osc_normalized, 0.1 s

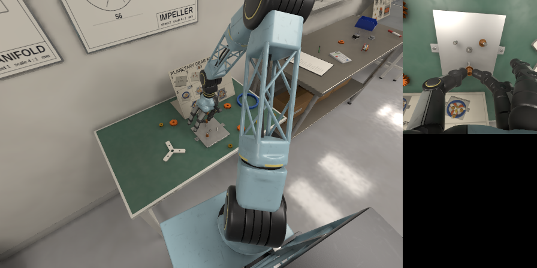R 635 -167 80, -1 6 -100, -15 99 6, 8, tips 0 -17 176, 30 96 176, 0 14 178, -30 96 176. Camera 7 170 868, 55 -27 -79, -44 -90 0

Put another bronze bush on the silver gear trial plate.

[0.001, 0.001, -0.014, -0.006, 0.003, 0.000, 1.00, 0.000, 0.000, 0.000, 0.000, 0.000, 0.000, 0.000, 0.000, 0.000, 0.000, 0.000, 0.000]
